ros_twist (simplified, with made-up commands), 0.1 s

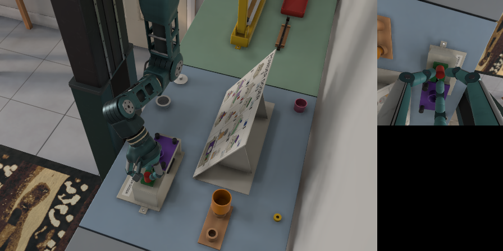R 126 -243 148, 0 0 -100, -96 29 0, 24, tips 0 -19 153, 18 10 153, -18 10 153. Base. Camera 452 -787 1159, -21 58 -78, 94 34 0

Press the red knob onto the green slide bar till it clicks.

twist: {linear: {x: 0.001, y: -0.006, z: 0.026}, angular: {x: 0.00, y: 0.00, z: 0.00}}
gripper: {position: 0.014}
thumb: {thumb_x: 0.000, thumb_y: 0.040, thumb_z: -0.002}
index: {index_x: -0.035, index_y: -0.017, index_z: 0.000}
middle: {middle_x: 0.033, middle_y: -0.016, middle_z: 0.000}
cmd_vel: {linear: {x: 0.000, y: 0.000}, angular: {z: 0.00}}
